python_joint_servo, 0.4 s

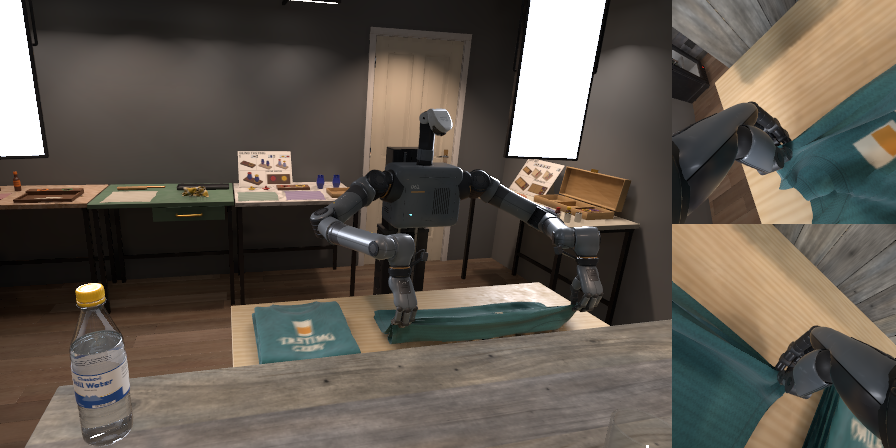R joints 39 60 -32 83 -117 81 -159, 577 -278 94, -37 0 -93, 93 -1 -37, 0, tips 17 47 120, 25 60 125, 6 60 124, -13 54 121. L joints 35 58 -32 96 59 -84 31, 594 320 95, -37 0 -93, -93 1 37, 0, tips 18 -45 121, 25 -61 125, 6 -59 125, -13 -53 121. Torso joints 647. Base. Camera 1677 -775 729, -93 24 -28, 24 97 3
right.servo_j([0.680, 1.042, -0.552, 1.451, -2.036, 1.412, -2.776])
right.gripper.move(0.000)
right.move_thumb(0.017, 0.047, 0.120)
right.move_index(0.025, 0.060, 0.125)
right.move_middle(0.006, 0.060, 0.124)
right.move_ring(-0.013, 0.054, 0.121)
left.servo_j([0.609, 1.007, -0.559, 1.671, 1.027, -1.458, 0.546])
left.gripper.move(0.000)
left.move_thumb(0.018, -0.045, 0.121)
left.move_index(0.025, -0.061, 0.125)
left.move_middle(0.006, -0.059, 0.125)
left.move_ring(-0.013, -0.053, 0.121)
torso.move(0.647)
base.move(0.000, 0.000, 0.000)

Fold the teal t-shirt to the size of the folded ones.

right.servo_j([0.713, 0.957, -0.561, 1.320, -2.087, 1.384, -2.833])
right.move_thumb(0.021, 0.069, 0.108)
right.move_index(0.023, 0.041, 0.116)
right.move_middle(0.006, 0.050, 0.120)
left.servo_j([0.667, 0.935, -0.610, 1.528, 0.996, -1.410, 0.498])
left.move_thumb(0.021, -0.070, 0.108)
left.move_index(0.023, -0.039, 0.116)
left.move_middle(0.006, -0.049, 0.120)
